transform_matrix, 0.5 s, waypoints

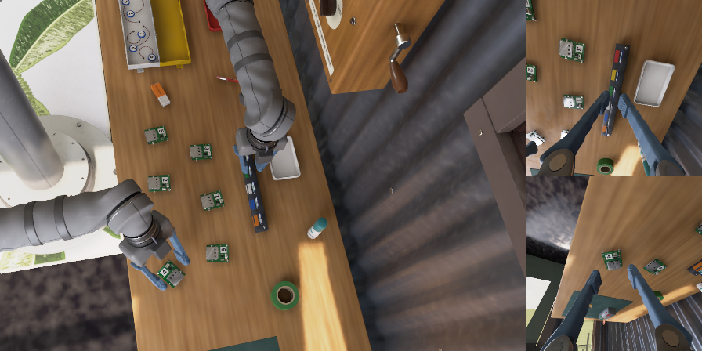R 678 -51 53, 41 0 -91, 0 100 0, 54. L 654 249 67, -1 0 -100, 62 78 0, 18. Camera 842 -194 1165, -13 37 -92, 77 63 14
right matrix: -0.913 -0.002 0.407 0.678 -0.001 1.000 0.002 -0.051 -0.407 0.001 -0.913 0.053; gripper: 0.054
left matrix: -0.785 0.620 -0.009 0.654 0.620 0.785 0.003 0.249 0.009 -0.003 -1.000 0.067; gripper: 0.018

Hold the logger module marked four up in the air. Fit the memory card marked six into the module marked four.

right matrix: -0.913 -0.002 0.407 0.677 -0.001 1.000 0.002 -0.051 -0.407 0.001 -0.913 0.048
left matrix: -0.783 0.622 -0.004 0.655 0.622 0.783 0.004 0.250 0.006 0.000 -1.000 0.061
